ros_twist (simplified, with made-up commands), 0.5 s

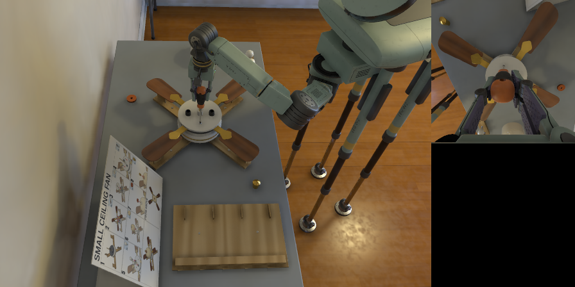R 694 -77 1047, 0 0 -100, 83 -55 0, 31. Base. Camera 1072 824 2042, -27 -54 -79, -92 39 5

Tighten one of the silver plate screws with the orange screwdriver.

twist: {linear: {x: 0.010, y: -0.011, z: 0.000}, angular: {x: 0.00, y: 0.00, z: -2.07}}
gripper: {position: 0.025}
cmd_vel: {linear: {x: 0.000, y: 0.000}, angular: {z: 0.000}}
